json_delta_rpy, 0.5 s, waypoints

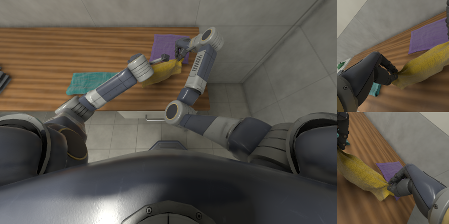R 603 -53 947, 11 17 -98, 82 54 19, 0, tips 16 36 125, 21 52 126, 4 50 125, -12 47 122, -28 49 109. L 516 127 947, 20 1 -98, -89 -41 -19, 1, tips 14 -36 125, 22 -51 126, 5 -53 127, -12 -47 121, -27 -49 110. Base. Head 0 69. Camera 90 1 1444, 36 0 -93, 0 -100 0

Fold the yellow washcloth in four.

{"right": {"position": {"x": 50.8, "y": 46.4, "z": -0.2}, "rotation": {"roll": 0.5, "pitch": -1.2, "yaw": 15.3}, "thumb": {"thumb_x": 3.0, "thumb_y": 35.6, "thumb_z": -17.0}, "index": {"index_x": -1.9, "index_y": -22.3, "index_z": -10.4}, "middle": {"middle_x": 0.6, "middle_y": -8.8, "middle_z": -4.6}, "ring": {"ring_x": 0.0, "ring_y": 0.1, "ring_z": 0.1}, "little": {"little_x": 0.1, "little_y": 0.0, "little_z": 0.0}}, "left": {"position": {"x": -4.5, "y": 12.7, "z": -0.3}, "rotation": {"roll": 0.4, "pitch": -0.3, "yaw": 15.3}, "grip": 0.00, "thumb": {"thumb_x": 5.0, "thumb_y": -33.3, "thumb_z": -16.1}, "index": {"index_x": -3.0, "index_y": 21.0, "index_z": -10.0}, "middle": {"middle_x": -0.1, "middle_y": 12.7, "middle_z": -6.8}, "ring": {"ring_x": 0.0, "ring_y": 0.1, "ring_z": 0.0}, "little": {"little_x": 0.1, "little_y": 0.0, "little_z": 0.0}}, "base": {"forward": -0.1, "left": 0.0, "turn_left": 0.0}, "head": {"pan": 0.1, "tilt": -0.1}}
